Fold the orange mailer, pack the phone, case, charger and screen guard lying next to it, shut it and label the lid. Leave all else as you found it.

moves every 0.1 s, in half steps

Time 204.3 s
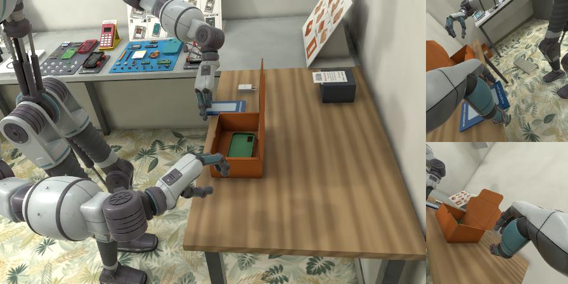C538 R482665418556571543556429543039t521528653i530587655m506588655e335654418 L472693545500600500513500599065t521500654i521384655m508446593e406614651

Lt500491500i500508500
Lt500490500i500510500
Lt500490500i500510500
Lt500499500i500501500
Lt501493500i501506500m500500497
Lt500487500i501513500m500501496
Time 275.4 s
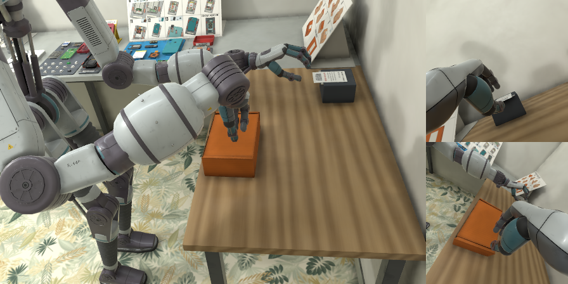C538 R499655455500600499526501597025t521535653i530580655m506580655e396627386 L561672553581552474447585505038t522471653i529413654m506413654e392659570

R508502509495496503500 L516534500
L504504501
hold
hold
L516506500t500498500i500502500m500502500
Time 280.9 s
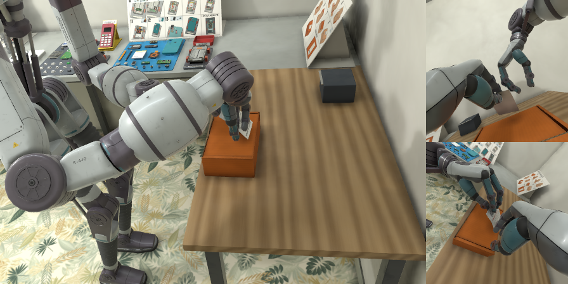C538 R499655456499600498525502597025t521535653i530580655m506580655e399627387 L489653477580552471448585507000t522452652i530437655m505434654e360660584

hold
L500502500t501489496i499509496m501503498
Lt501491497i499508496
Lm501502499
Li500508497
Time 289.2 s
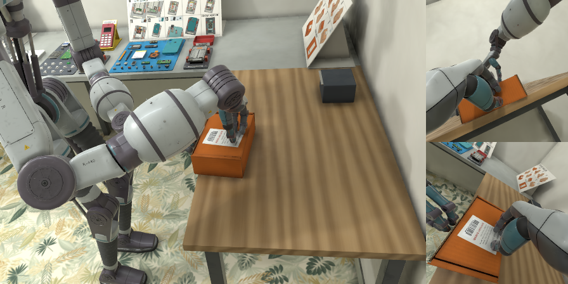C538 R497671473500600498533502594024t522536653i530580655m506581655e396636396 L461685479577551463449585512014t522460653i530425655m506425654e352655602

L511506496
Lm500499500
hold
Lm499499501
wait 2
Lm500499500
R502504501
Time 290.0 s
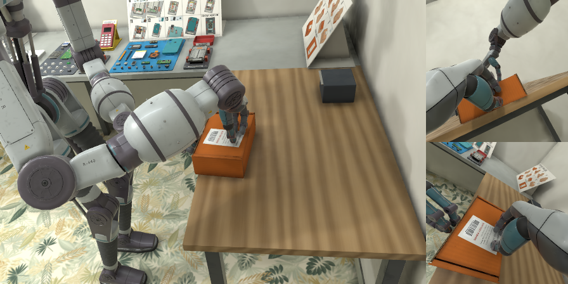C538 R497671473500600498533502594024t522536653i530580654m506581655e396636396 L461686479577552463449585513014t522460653i530425655m505425655e353655601

hold
R500504500
hold
hold
R500502500
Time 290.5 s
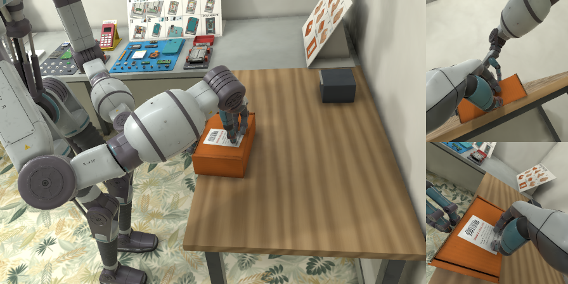C538 R497672473500600498533502595024t522536653i530580654m506581655e396636396 L461686479577552463449585513014t522460653i530425655m506425654e353655601

R503512500
R504526498
R493530499
R479526500
R466522505i500502501m500502501
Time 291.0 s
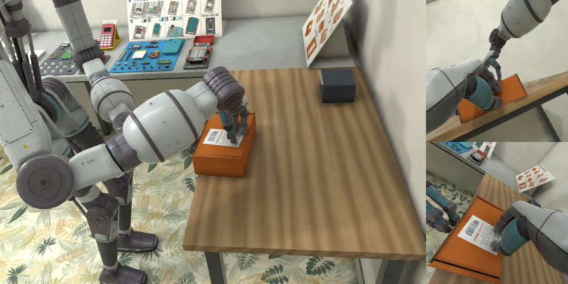C538 R497672474500600499533501594023t520536653i529579654m506579654e395636396 L461686479577552463449585513015t522460653i530425655m506424654e353655601

R459518507
R455516509t503499501m500503501
R457512510i501503501
R458512509t502499501m500503502 Lm500501500
R461512508
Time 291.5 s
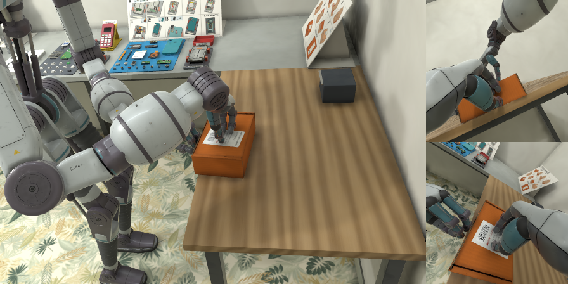C538 R486672476500600499533501594024t521535653i530580654m506581654e387637393 L461686479577552463449585513014t522460653i530425655m506425654e353656601

R461510508
R460512510i500502501 Lm500499500
R458512509
R459512507t499500500
R471512506
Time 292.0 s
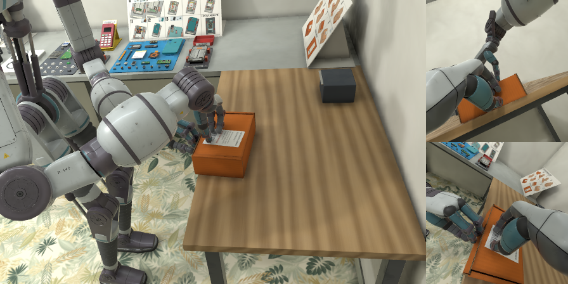C538 R478672478501600499533501594026t522535654i530581655m506581655e381638392 L461686479577552463449585513014t522460653i530425655m506426654e353655601

R485512503 Lm500498501
hold
hold
R497488500
R495466496t500497499i500505500m501505500
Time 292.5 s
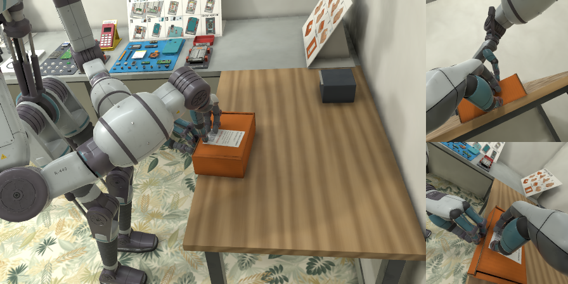C538 R476671478500600499533501594027t521535654i530582655m506582656e380638391 L461686479577552463449585513015t522460653i530425655m506424655e353656601

R494448479507504498500t500494499i500507499m500508499 Lm501498501
R487448454515512495500t500491500i500508499m500509499 L503500500
R475464422525520490500t500489500i500509499m500509499 L511502496
R469476399533526483500t500488500i500510500m500509500e358476441 L521500494m500499500
R469488386537528482500t500488500i500510500m500510500e339474450 L529500494m499499500
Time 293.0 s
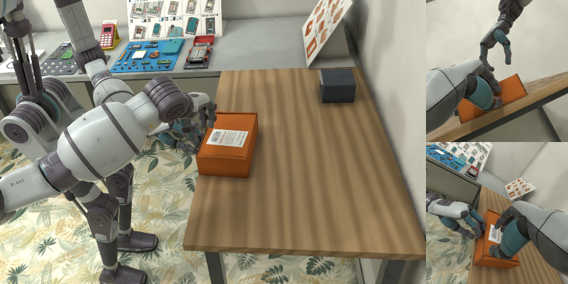C538 R472660462510598517545481587055t521521653i530596654m506596654e364633380 L465686478577552463449585513015t522460653i530425655m507424655e355656600

R475490386537528479500t500488500i500511500m500511500e345474469 L531502495
R489494387535530478500t500489500i500511500m500511500e362482489 L531502495
R498500395531528477500e385496511 L528502495
R502504430519520484500e429502515 L518500497
R502504470 L508500499
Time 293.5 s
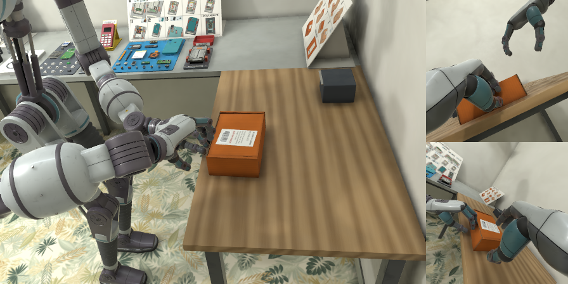C538 R470658440531588536556453568080t521508653i530608654m506608654e334630378 L471685477577552463449585513015t522460653i530425655m506424655e359657598

hold
hold
hold
Lm500501500
hold
R498498499 L497500500
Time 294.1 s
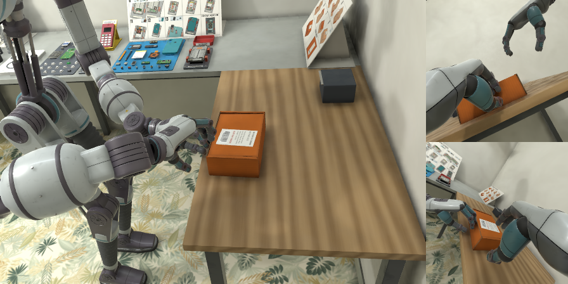C538 R471659440531588535556453568080t521508653i530608654m506608654e333630378 L471686477577552463449585513015t521460653i530425655m506424655e359657597

L496500499
hold
R500502500
hold
hold
R507502458512512489500 L481492507t500502500i500497500m500497500
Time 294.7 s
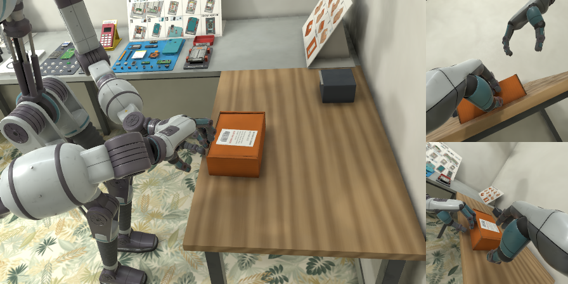C538 R471658440531588535556453568080t521508653i530608654m506608654e333630378 L470686477577552463449585513015t521460653i530425655m506425655e358657597

R514502417524524478500 L462480517500502500500t500506500i500494500m500494500
R514506393531530474500 L460464540503506503500t500509500i500491500m500491500
R513504400529528472500 L478450563506510505500t500511500i500489500m500490500
R509506434519520482500 L499444584510514506500t500511500i500489500m500489500
R507506474 L509442593511516509500t500511500i500489500m500489500
